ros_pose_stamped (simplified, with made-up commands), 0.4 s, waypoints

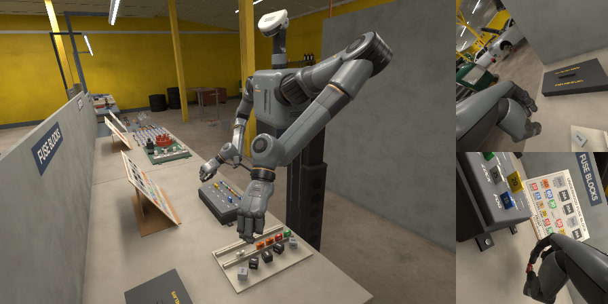R 413 -181 36, 34 -37 -87, 88 45 16, 6, tips 17 29 108, 25 59 109, 6 44 68, -13 41 60. L 414 547 221, 1 0 -100, -64 -77 0, 20, tips 16 -28 124, 25 -65 125, 6 -65 125, -13 -41 67. Base. Camera 587 1027 626, -24 -91 -33, -96 28 -6
right_pose: {position: {x: 0.4125, y: -0.1812, z: 0.0356}, orientation: {x: 0.523, y: 0.812, z: -0.064, w: 0.251}}
right_gripper: {position: 0.0056}
right_thumb: {thumb_x: 0.0175, thumb_y: 0.0293, thumb_z: 0.1077}
right_index: {index_x: 0.0250, index_y: 0.0586, index_z: 0.1090}
right_middle: {middle_x: 0.0056, middle_y: 0.0440, middle_z: 0.0676}
right_ring: {ring_x: -0.0133, ring_y: 0.0413, ring_z: 0.0599}
left_pose: {position: {x: 0.4140, y: 0.5472, z: 0.2214}, orientation: {x: 0.940, y: -0.341, z: 0.003, w: 0.000}}
left_gripper: {position: 0.0201}
left_thumb: {thumb_x: 0.0165, thumb_y: -0.0284, thumb_z: 0.1235}
left_index: {index_x: 0.0251, index_y: -0.0650, index_z: 0.1246}
left_middle: {middle_x: 0.0056, middle_y: -0.0650, middle_z: 0.1248}
left_ring: {ring_x: -0.0131, ring_y: -0.0406, ring_z: 0.0666}
base: {forward: 0.0000, left: 0.0000, turn_left: 0.000}

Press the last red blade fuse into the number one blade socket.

right_pose: {position: {x: 0.4124, y: -0.1813, z: 0.0386}, orientation: {x: 0.523, y: 0.812, z: -0.065, w: 0.251}}
right_gripper: {position: 0.0022}
right_thumb: {thumb_x: 0.0181, thumb_y: 0.0315, thumb_z: 0.1066}
right_index: {index_x: 0.0250, index_y: 0.0558, index_z: 0.1072}
right_middle: {middle_x: 0.0056, middle_y: 0.0441, middle_z: 0.0670}
right_ring: {ring_x: -0.0134, ring_y: 0.0417, ring_z: 0.0596}
left_pose: {position: {x: 0.4141, y: 0.5471, z: 0.2215}, orientation: {x: 0.940, y: -0.341, z: 0.003, w: 0.000}}
left_thumb: {thumb_x: 0.0166, thumb_y: -0.0285, thumb_z: 0.1236}
left_index: {index_x: 0.0254, index_y: -0.0657, index_z: 0.1253}
left_middle: {middle_x: 0.0056, middle_y: -0.0654, middle_z: 0.1254}
left_ring: {ring_x: -0.0132, ring_y: -0.0407, ring_z: 0.0668}
